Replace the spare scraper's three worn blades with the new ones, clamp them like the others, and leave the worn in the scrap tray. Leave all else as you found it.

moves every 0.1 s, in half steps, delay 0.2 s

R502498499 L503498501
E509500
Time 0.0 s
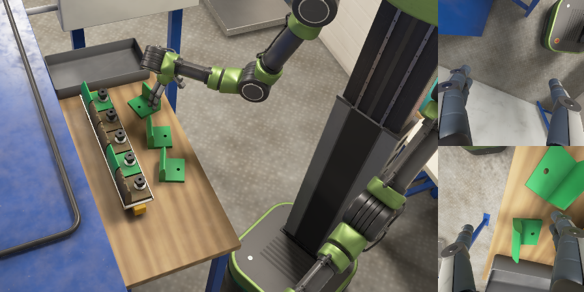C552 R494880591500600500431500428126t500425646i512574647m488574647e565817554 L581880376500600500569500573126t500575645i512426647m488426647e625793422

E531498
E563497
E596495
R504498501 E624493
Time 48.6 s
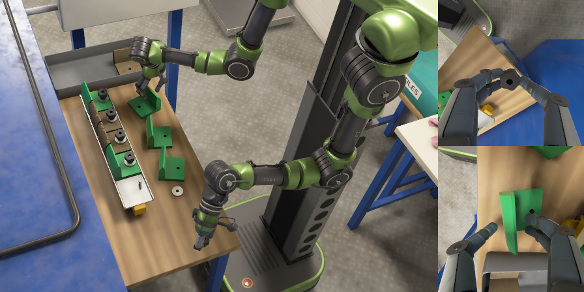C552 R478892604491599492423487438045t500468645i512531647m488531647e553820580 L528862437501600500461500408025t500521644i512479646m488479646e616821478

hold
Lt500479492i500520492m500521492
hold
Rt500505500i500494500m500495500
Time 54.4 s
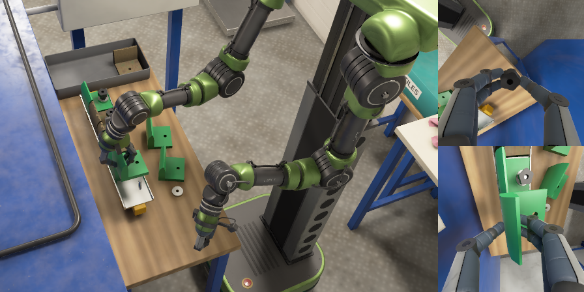C552 R463854496511599505591487541016t500483645i512516647m488516646e538813553 L528862437501600500461500408025t500521645i512480646m488479646e616821478

Lt500479492m500521491
hold
R503496499
R506498487503500499500
R510500474504500500500
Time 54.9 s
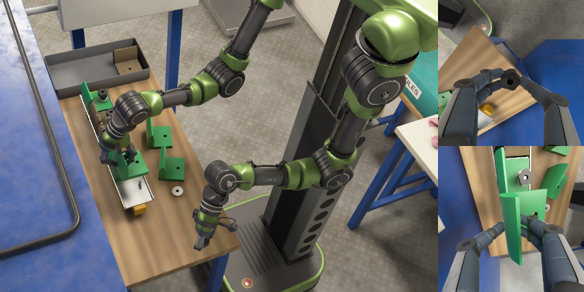C552 R463854496511599505591487541016t500483645i512516647m488516646e539813554 L528862437501600500461500408025t500522645i512480646m488480646e616821478

R515504465505500498500
R516508463505500498500
R511518472
R507532486
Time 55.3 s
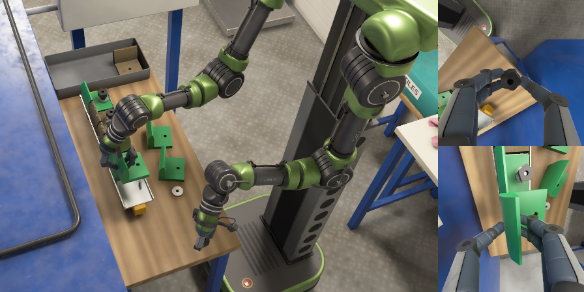C552 R464855493512599507590486540016t500483645i512516647m488516646e538812551 L528862437501600500461500408025t500522645i512480646m488480646e616821478

R505548498
R503556504t500522490
R503550504
R501538503
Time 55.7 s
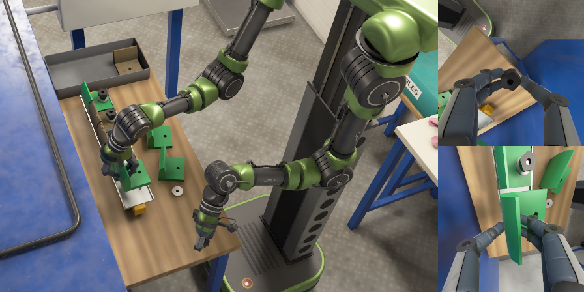C552 R465860489512599509590485540016t500483645i512516647m488516646e538811549 L528862437501600500461500408025t500522645i512480646m488480646e616821478

R502528501
R502522501
R502514501
hold
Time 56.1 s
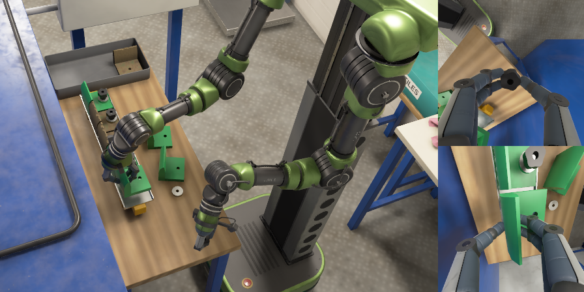C552 R465868489513599509590485540016t500483645i512516647m488516646e538812550 L528862437501600500461500408025t500522645i512480646m488480646e616821478

hold
hold
R502510501
R502526501
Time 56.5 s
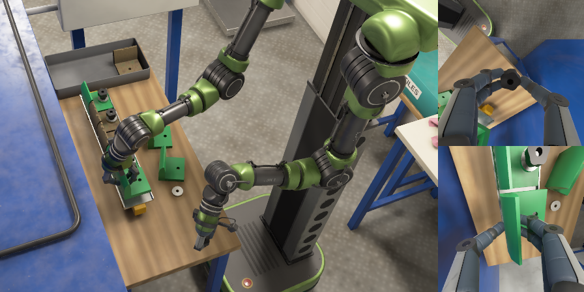C552 R465870489512599509590485540016t500483645i512516647m488516646e538812550 L528862437501600500461500408025t500522645i512480646m488480646e616821478

R502538501
R502542501
R502536501
R502528501
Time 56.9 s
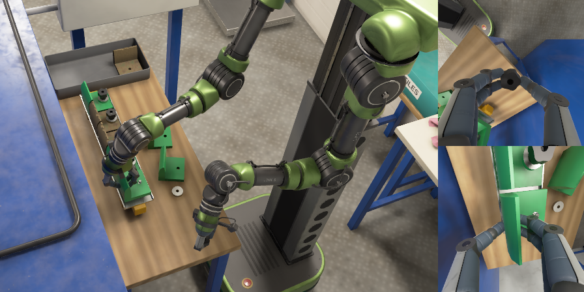C552 R465874489513599509590485540016t500483645i512516647m488516646e538812550 L528862437501600500461500408025t500522645i512480646m488480646e616821478

R501516503
hold
hold
hold
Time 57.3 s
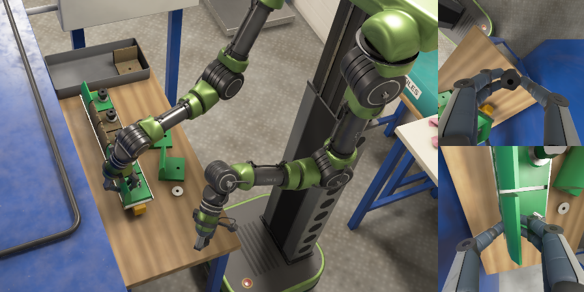C552 R465879489513599509590485540016t500483645i512516647m488516646e538811549 L528862437500600500461500408025t500522645i512480646m488480646e616821478

R502498501t500517494i500484494m500485494
Rt500506498i500494498m500495498
Rt500499500i500501500m500501500
Rt500498500i500502500m500502500
Rt500497500i500503500m500503500
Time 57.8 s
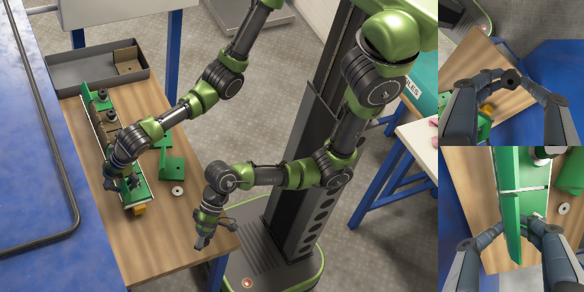C552 R465879489512599508590485540018t500482645i512517647m488517647e538811550 L528862437500600500461500408025t500522645i512480646m488480646e616821478

Rt500496500i500503500m500503500
Rt500488500i500512499m500512500
Rt500489500i500513499m500512500
Rt500492500
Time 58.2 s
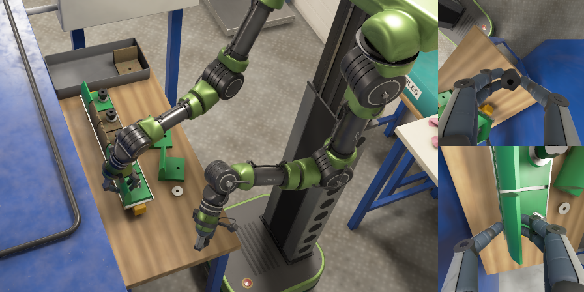C552 R465879489512599508590485540026t500478645i512520647m488521647e537811549 L528862437501600500461500408025t500522645i512480646m488480646e616821478

Rt500496500i500505500
hold
hold
hold
hold
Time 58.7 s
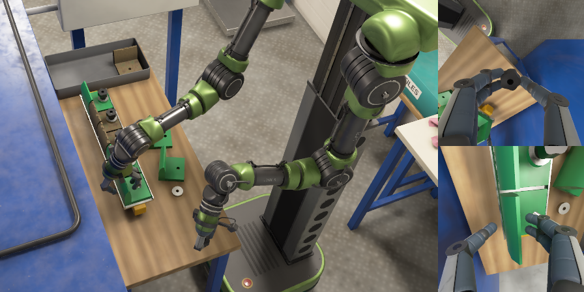C552 R465879489512599509590485540048t500467645i512532647m488532647e537811549 L528862437501600500461500408025t500522645i512480646m488480646e616821478

R502494501
R502478501
R502456501
R504430502500502500500
R509414504500504500500
R538420514499516502500
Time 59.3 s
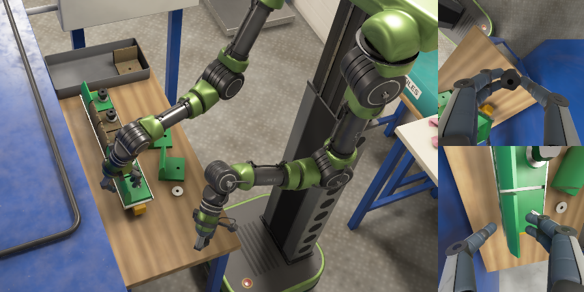C552 R465875489512599508590485540048t500467645i512532647m488532647e538812550 L528862437501600500461500408025t500522645i512480646m488480646e616821478

R572442526498530504500
R604476537497544505500
R618504541497554507500
R621528543497560510500
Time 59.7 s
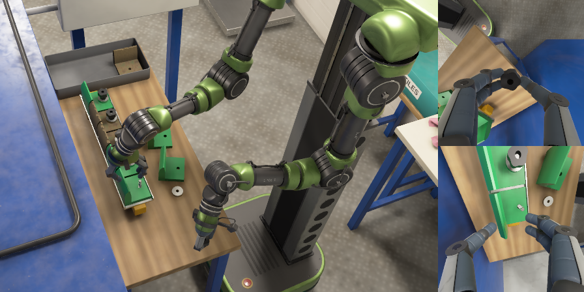C552 R472864491512599506594487530048t500467645i512532647m488532647e542814552 L528862437501600500461500408025t500522645i512480646m488480646e616821478

R618544541497564510500
R614558539499566511500
R607568536499564511500
R594582532500558509500
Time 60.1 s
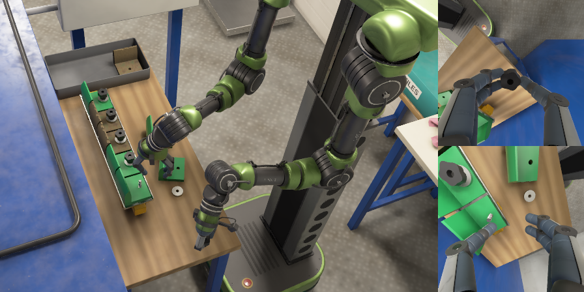C552 R492868498508600501600492497048t500467645i512532647m488532647e556819563 L528861437500600500461500408025t500522645i512480646m488480646e616821478

R576590526500550509500
R551586518500536504500
R528570511501522503500
R511544505
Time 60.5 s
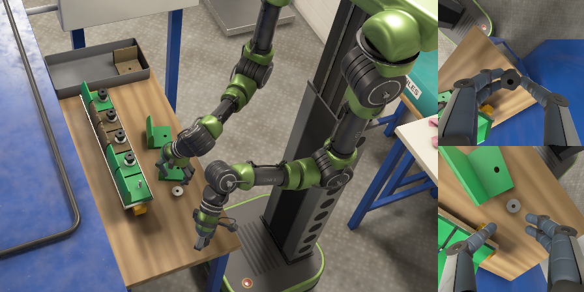C552 R506882503502600500594498465048t500467645i512532647m488532647e564820571 L528862437501600500461500408025t500522645i512480646m488480646e616821478

hold
hold
R502500501
hold
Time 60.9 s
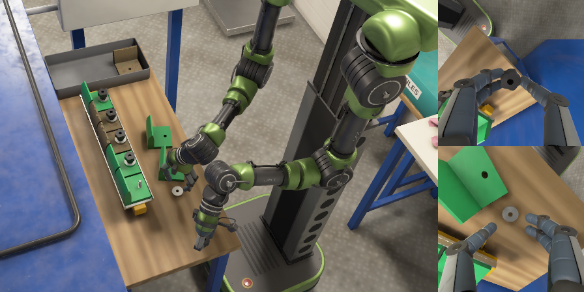C552 R508889504501600500591499459048t500467645i512532647m488532647e564820571 L528862437501600500461500408025t500522645i512480646m488480646e616821478

hold
R502514501
R501532503497500501500
R501552503
R501564503
R501558503
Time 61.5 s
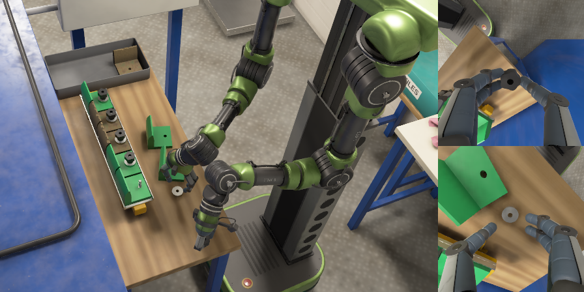C552 R508891504501600500591499459048t500467645i512532647m488532647e564820571 L528862437500600500461500408025t500522645i512480646m488480646e616821478

R501544503
R502524501
hold
hold
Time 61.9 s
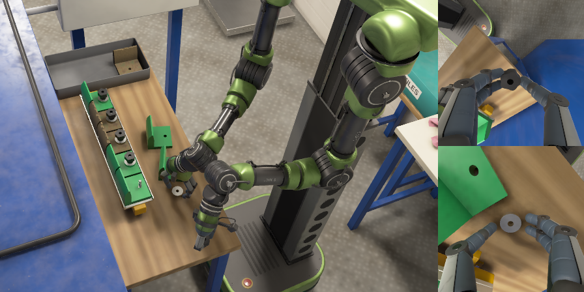C552 R508901504501600499591498459048t500467645i512532647m488532647e564820570 L528862437501600500461500408025t500522645i512480646m488480646e616821478

hold
hold
Rt500504500i500496500m500496500
Ri500495500m500495500
Rt500505500m500495500
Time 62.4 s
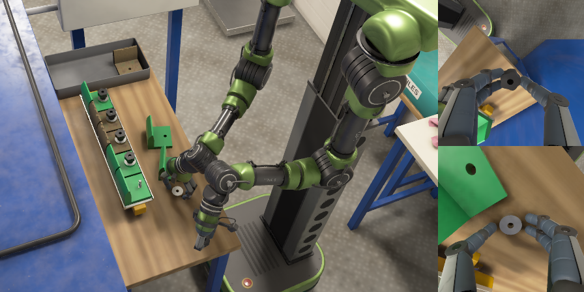C552 R508902504501600499591499459048t500467645i512532647m488531647e563820569 L528862437500600500461500408025t500522645i512480646m488480646e616821478

Ri500495500m500495500
Rt500505500i500495500m500495500
Ri500495500m500495500
Rt500504500i500495500m500495500
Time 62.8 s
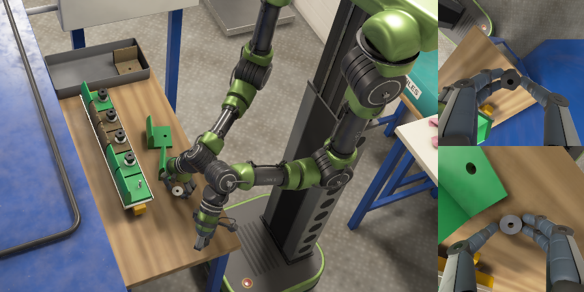C552 R508902504501600499591499459039t500470645i512527647m488525647e563820569 L528862437500600500461500408025t500522645i512480646m488480646e616821478

Rt500505500i500495500m500495500
Ri500495500m500495500
Rt500505500i500495500m500495500
Rt500503499i500498499m500498499
Rt500509498i500494498m500494498
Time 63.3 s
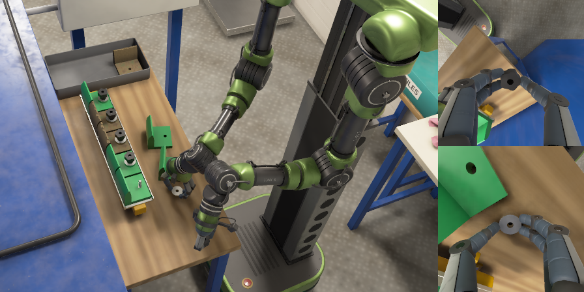C552 R508902504500600499591499459030t500473646i512521647m488519647e563820569 L528862437500600500461500408025t500522645i512480646m488480646e616821478

Rt500515495i500490496m500490496
Rt500516495i500489496m500489496
R503500504
R503486504i500489497
R499468502
R484442497500502500500t500512497i500490497m500491497
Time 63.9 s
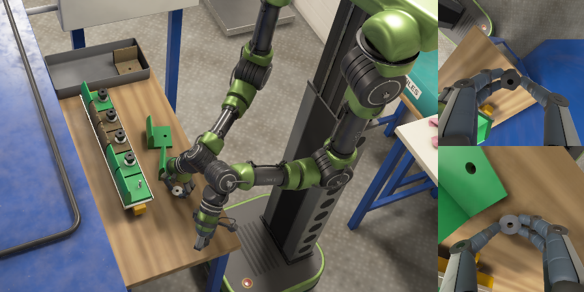C552 R508902504501600499591499459027t500475645i512520646m488518646e563820569 L528862437501600500461500408025t500522645i512480646m488480646e616821478

R464422492500506500500t500510498i500492498m500493498
R444410487500510500500i500491497m500492497
R427404481500514500500t500512497i500490497m500491497
R416406480500516500500t500514496i500489497m500490497
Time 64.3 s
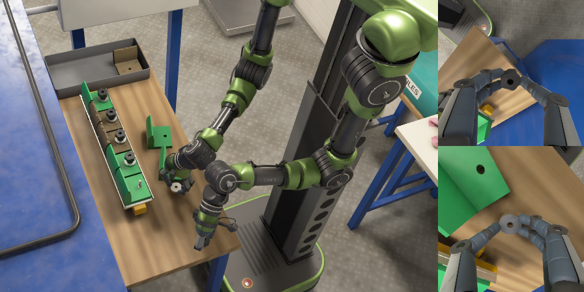C552 R506895503501600499591499458028t500474645i512520646m488518646e563820570 L528861437500600500461500408025t500522645i512480646m488480646e616821478

R408408478500518500500t500515495i500488496m500489496
R405416476500516500500
R407426477500514500500
R423454481502510501500
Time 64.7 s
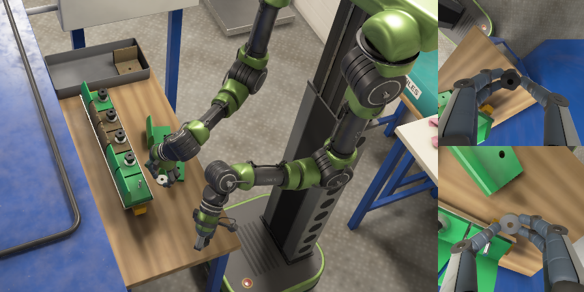C552 R493879500501600498587498450027t500475645i512520646m488518646e557819562 L528862437501600500461500408025t500522645i512480646m488480646e616821478

R445484489502508501500
R469500494
R487504498
hold
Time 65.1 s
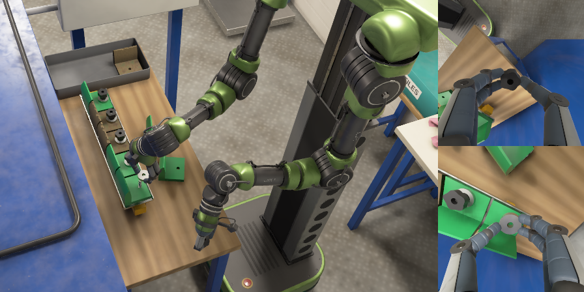C552 R479871496501600499583498444027t500475645i512520646m488518646e548816554 L528862437501600500461500408025t500522645i512480646m488480646e616821478

hold
hold
hold
R503510499
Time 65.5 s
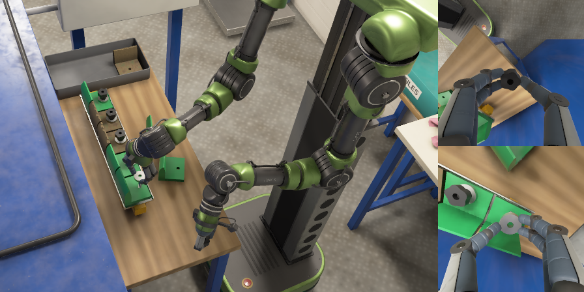C552 R477871496501600499583499444027t500475645i512520646m488518646e547815553 L528861437500600500461500408025t500522645i512480646m488480646e616821478

R503520499
R503524499
R503524499
R502522501
